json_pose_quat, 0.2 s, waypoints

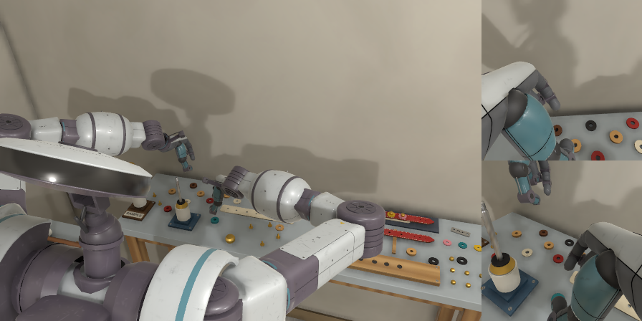R 758 82 920, -8 43 -90, 97 22 2, 30, tips 24 23 135, 25 92 136, 9 54 92. L 887 214 994, 8 -33 -94, -96 -27 1, 35, tips 23 -21 140, 22 -98 148, 9 -54 93. Camera -344 -437 1934, 78 28 -57, 29 -95 -7
{"right": {"position": [0.758, 0.082, 0.920], "rotation": [0.168, -0.606, -0.764, -0.145], "gripper": 0.030, "thumb": [0.024, 0.023, 0.135], "index": [0.025, 0.092, 0.136], "middle": [0.009, 0.054, 0.092]}, "left": {"position": [0.887, 0.214, 0.994], "rotation": [0.109, 0.786, -0.593, 0.136], "gripper": 0.035, "thumb": [0.023, -0.021, 0.140], "index": [0.022, -0.098, 0.148], "middle": [0.009, -0.054, 0.093]}}

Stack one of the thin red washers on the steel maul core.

{"right": {"position": [0.757, 0.026, 0.917], "rotation": [0.167, -0.633, -0.741, -0.149], "gripper": 0.029, "thumb": [0.024, 0.023, 0.134]}, "left": {"position": [0.899, 0.175, 0.967], "rotation": [0.100, 0.831, -0.525, 0.152], "gripper": 0.030, "thumb": [0.025, -0.024, 0.133], "index": [0.024, -0.094, 0.138], "middle": [0.009, -0.054, 0.092]}}
